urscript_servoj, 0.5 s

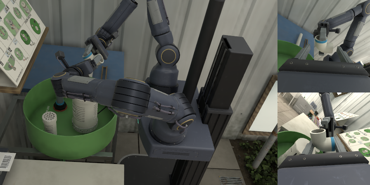R joints 3 24 -5 122 82 74 -23, 406 -34 1087, 16 99 0, 58 -9 81, 59. L joints 28 41 45 100 37 65 104, 410 -7 1097, -28 -94 -17, -80 13 59, 86. Torso joints 507. Base. Camera 307 965 1749, -9 -77 -63, -99 1 13
servoj([0.0451, 0.4255, -0.0945, 2.1379, 1.4330, 1.2925, -0.3960]) # right
rq_move(119) # right
servoj([0.4940, 0.7083, 0.7832, 1.7426, 0.6462, 1.1303, 1.8237]) # left
rq_move(56) # left
set_torso([0.507])
set_base([0.000, 0.000, 0.0000])

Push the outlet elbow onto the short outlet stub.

servoj([0.0453, 0.4261, -0.0946, 2.1382, 1.4331, 1.2927, -0.3970]) # right
rq_move(147) # right
servoj([0.4145, 0.7574, 0.8073, 1.7989, 0.6733, 0.9778, 1.8075]) # left
set_base([0.000, 0.000, -0.0001])
